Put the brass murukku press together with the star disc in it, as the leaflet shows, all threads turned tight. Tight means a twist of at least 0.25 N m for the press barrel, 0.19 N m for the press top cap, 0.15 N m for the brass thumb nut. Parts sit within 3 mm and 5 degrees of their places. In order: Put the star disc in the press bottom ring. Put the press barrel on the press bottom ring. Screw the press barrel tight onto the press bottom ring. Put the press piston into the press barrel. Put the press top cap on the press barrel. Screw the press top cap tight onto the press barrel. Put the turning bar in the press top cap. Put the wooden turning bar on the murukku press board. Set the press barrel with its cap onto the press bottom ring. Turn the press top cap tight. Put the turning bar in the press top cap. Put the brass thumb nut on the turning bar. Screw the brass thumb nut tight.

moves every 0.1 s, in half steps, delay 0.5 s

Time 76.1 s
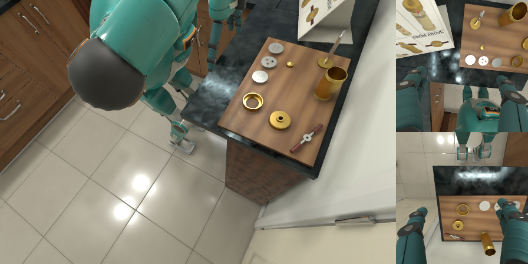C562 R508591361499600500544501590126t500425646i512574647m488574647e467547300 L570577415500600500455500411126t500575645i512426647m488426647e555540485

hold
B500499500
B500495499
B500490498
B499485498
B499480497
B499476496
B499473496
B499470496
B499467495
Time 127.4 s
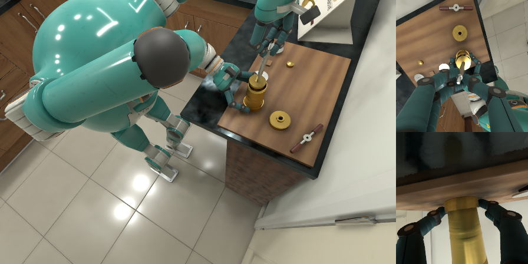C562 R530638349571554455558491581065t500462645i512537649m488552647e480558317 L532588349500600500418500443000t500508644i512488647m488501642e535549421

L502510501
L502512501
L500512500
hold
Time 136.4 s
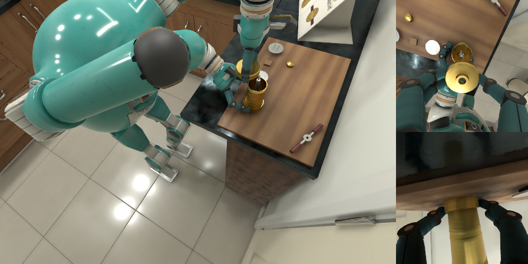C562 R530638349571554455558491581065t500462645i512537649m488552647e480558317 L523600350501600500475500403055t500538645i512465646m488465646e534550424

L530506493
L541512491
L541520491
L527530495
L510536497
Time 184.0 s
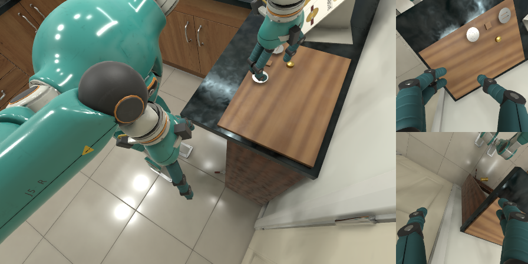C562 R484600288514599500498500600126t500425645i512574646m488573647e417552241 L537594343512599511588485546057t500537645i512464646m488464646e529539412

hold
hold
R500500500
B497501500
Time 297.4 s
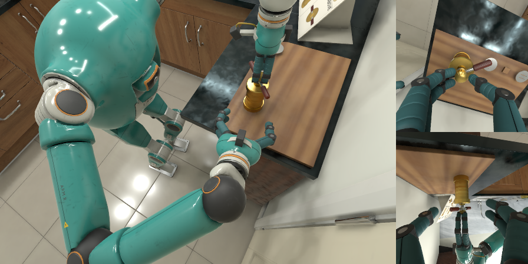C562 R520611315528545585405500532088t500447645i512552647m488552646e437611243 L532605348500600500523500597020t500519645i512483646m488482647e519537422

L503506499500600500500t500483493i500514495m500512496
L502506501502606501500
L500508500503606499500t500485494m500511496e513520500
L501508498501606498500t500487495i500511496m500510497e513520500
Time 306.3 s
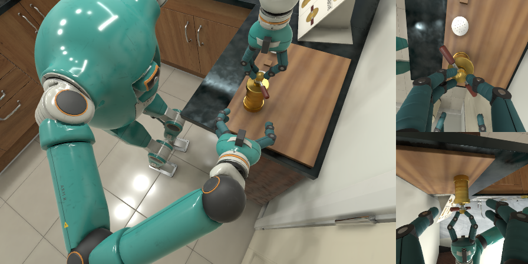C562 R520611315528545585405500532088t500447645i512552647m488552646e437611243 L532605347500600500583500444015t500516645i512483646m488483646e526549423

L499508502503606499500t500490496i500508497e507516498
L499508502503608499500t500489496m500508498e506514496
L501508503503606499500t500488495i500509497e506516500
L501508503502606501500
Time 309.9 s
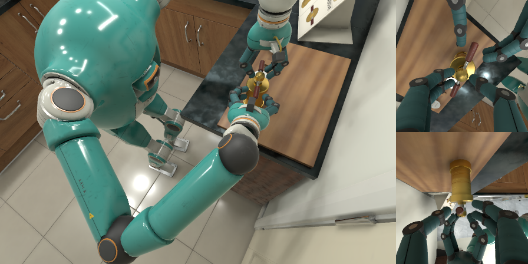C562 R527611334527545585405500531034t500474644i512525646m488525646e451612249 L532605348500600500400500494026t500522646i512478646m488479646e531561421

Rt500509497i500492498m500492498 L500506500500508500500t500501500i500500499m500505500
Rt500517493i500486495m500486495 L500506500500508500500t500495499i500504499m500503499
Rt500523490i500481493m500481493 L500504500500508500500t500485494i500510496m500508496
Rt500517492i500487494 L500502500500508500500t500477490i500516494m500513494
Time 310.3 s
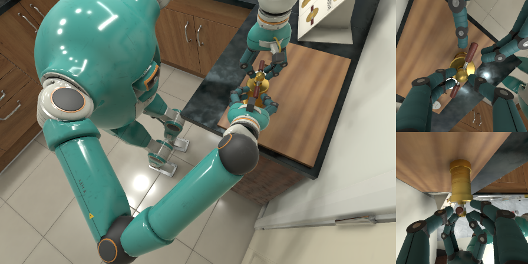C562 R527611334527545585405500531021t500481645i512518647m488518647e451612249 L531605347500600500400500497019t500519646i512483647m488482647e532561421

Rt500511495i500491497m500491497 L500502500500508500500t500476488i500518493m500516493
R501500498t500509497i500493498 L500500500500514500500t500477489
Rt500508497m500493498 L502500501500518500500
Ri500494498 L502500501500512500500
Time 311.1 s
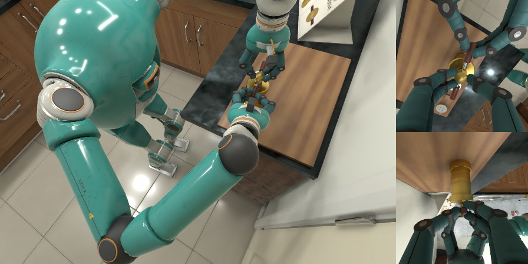C562 R527611334527545585405500531004t500489643i512510645m488511645e451612249 L531606348500600500401500513014t500516645i512484646m488486646e532563421

Rt500498501i500500499m500501500 L500500500502514501500e497494501
Rt500498501i500501500m500501500 L500500500502528501500
L500500500500534500500
Rt500498501i500501501m500502501 L500500500500532500500
Rt500498501i500501501 L500500500500522500500
Rm500501501
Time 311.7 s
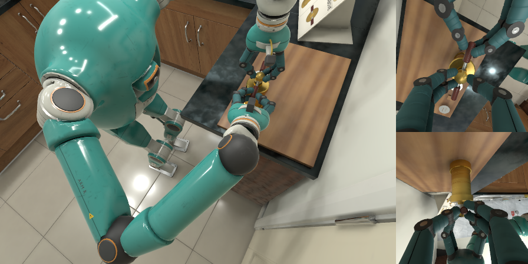C562 R527611334527545585405500531006t500488644i512512645m488511646e451613249 L531606348501600500401501516014t500516645i512484646m488486646e532562421

Ri500499500
hold
Ri500497499 L500498500502504501500
L500498500502520501500
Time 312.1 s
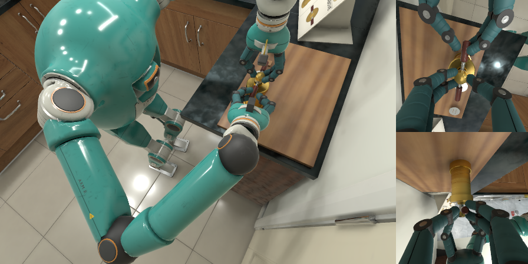C562 R527611334527545585405500531011t500486645i512515647m488514646e451613249 L531607348501600500407501538013t500516645i512484646m488486646e532563421

Rm500498500 L500498500500534500500
Ri500496499 L500500500500526500500t500479490i500519492
hold
Rm500497499
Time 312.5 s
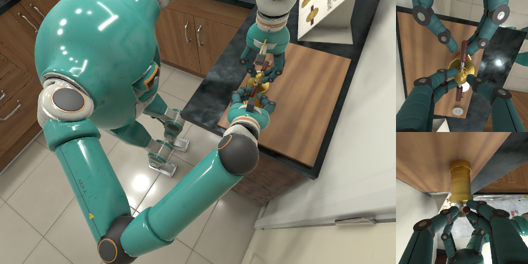C562 R527611334527545585405500531013t500485645i512516647m488515647e451613249 L531607348501600500408501540013t500516645i512484646m488486646e532563422

Ri500495498
L500498500499502502500
Ri500495498 L500498500499510502500
Rm500497499 L500498500500518500500
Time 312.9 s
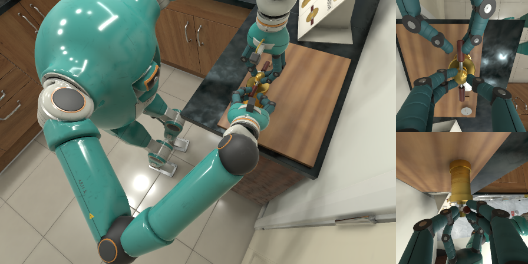C562 R527611334527545585405500531013t500485645i512516647m488515647e451613249 L531607348501600500416501554013t500515645i512484646m488486646e532564421

L498498499500516500500
Ri500495498
hold
hold
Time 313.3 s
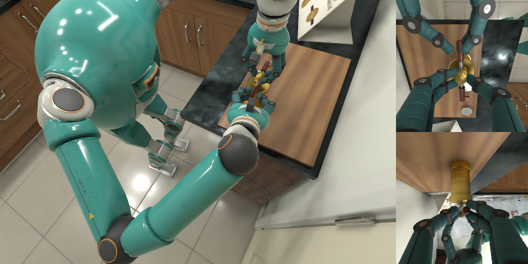C562 R527611334527545585405500531013t500485645i512515647m488515647e451613249 L532607348500600500417500556013t500515645i512484646m488486646e532564421

L500498500502510501500
L500498500502520501500
Ri500495499
Rm500497500 L498498499500506500500
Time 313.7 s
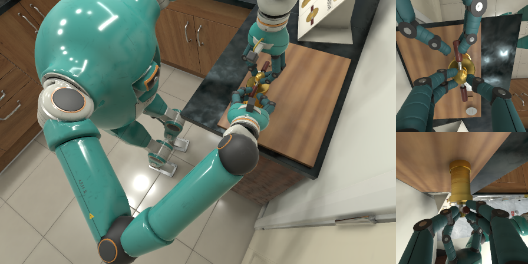C562 R526611334527545585405500531012t500485645i512514647m488514646e451613249 L531607348500600499421500562013t500515645i512484646m488486646e533564421

hold
hold
L498498499500512500500
Ri500495498 L498498499500520500500
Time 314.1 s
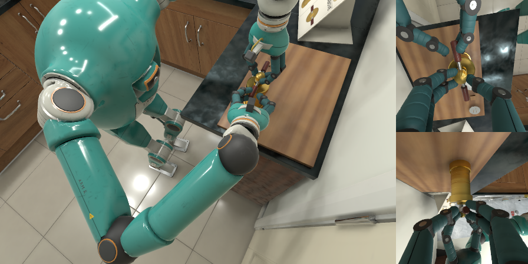C562 R526611334527545585405500531012t500485645i512514647m488514646e451613249 L532607348500600500427500568013t500515645i512484646m488486646e533565421

Rm500497499 L498498499500514500500
hold
hold
Rt500491500i500504498m500506499 L498498499500506500500t500490496i500510497m500507498
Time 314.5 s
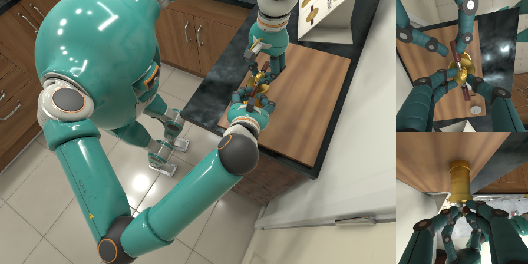C562 R526611334527545585405500530012t500485645i512514647m488514647e451613249 L532607348500600500429500571013t500515645i512484646m488486646e533565421

Rt500483500i500514498m500517499 L498498499500510500500t500501500i500501500m500501500
Rt500480500i500521498m500524499 L498496499500510500500t500502500i500499500m500498500
R501498498i500521498m500524498 L500496500500508500500t500502500i500498500m500497500
R496494488i500517499m500512500 L500484500t500502500i500496500m500496500
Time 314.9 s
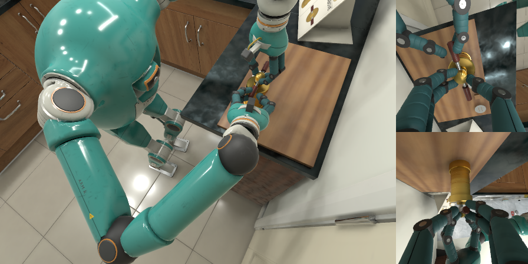C562 R526611334527545585405500530012t500485645i512514647m488514647e451613249 L532607348500600500433500574012t500515645i512484646m488486646e533565421

R488488473i500505501m500501501 L500470500t500507500i500492500m500492500e492476497
R483482452i500498502 L500452500t500517500i500484500m500483500e485456501
R477476437m500496501 L500436500t500519500i500483500m500481500e480446497
R475474432i500496501 L499432502e476442496
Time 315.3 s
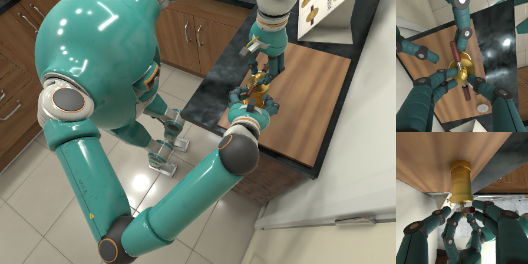C562 R527611334527545585405500531045t500468645i512530645m488532646e451613249 L531606348500600500437500578017t500518645i512483647m488484646e533565421

R476476435 L500436500e477450494
R484482450i500499500 L500450500m500497500
R490488469 L500468500
R496494486 L500486500i500499500
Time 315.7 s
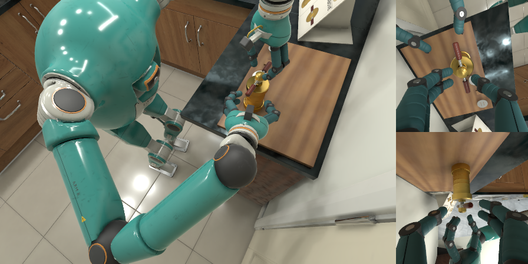C562 R524607324528545585405500531056t500464645i512538646m488537647e445610246 L531596348501600500438501579046t500533646i512469647m488470646e530557421

L500496500
hold
hold
hold
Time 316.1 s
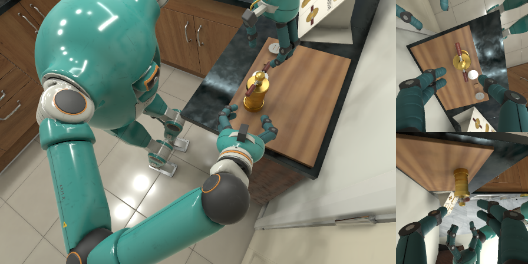C562 R520603313528545585405500531055t500464645i512536647m488536647e439608243 L531585348501600500438501579059t500539645i512463647m488463646e526550419

hold
hold
hold
hold
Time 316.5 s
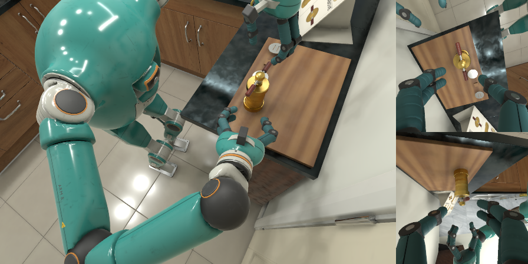C562 R520603313527545585405500531055t500464645i512536647m488536647e439608243 L531585348501600500438501579059t500539645i512462647m488462646e526550419

hold
hold
hold
hold
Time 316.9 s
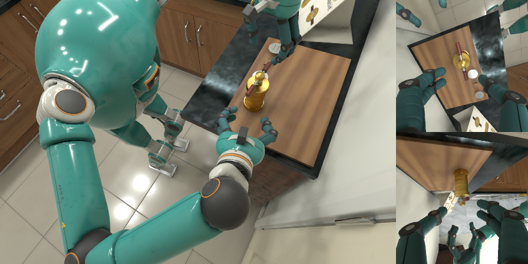C562 R520603313527545585405500531055t500464645i512536647m488536647e439608243 L531585348501600500438501579059t500539645i512462647m488462646e526550419

done
